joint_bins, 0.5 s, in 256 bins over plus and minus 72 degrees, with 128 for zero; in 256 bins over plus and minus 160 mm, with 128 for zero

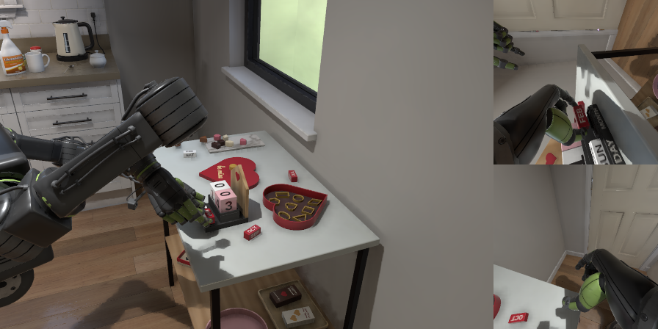R joints 128 24 -125 131 -89 105 35, 393 -227 187, 60 -18 -78, -31 -95 -1, 41, tips 15 8 124, 15 85 125, 6 43 74, -10 41 66, -21 39 59. L joints 55 25 -73 103 -135 34 134, 506 -83 52, 75 -27 -60, 29 95 -6, 29, tips 15 -17 124, 16 -76 125, 6 -45 63, -10 -43 56, -22 -42 51. Torso joints 337. Base. Camera -13 -853 709, 58 66 -47, 76 -65 2

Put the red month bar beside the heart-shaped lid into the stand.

128 128 128 128 128 128 128 109 128 128 128 128 128 128 128 128 128 128 128 128 128 128 128 126 128 128 126 127 126 126 36 128 132 129 127 124 129 128 128 128 128 128 128 128 128 128 128 128 128 128
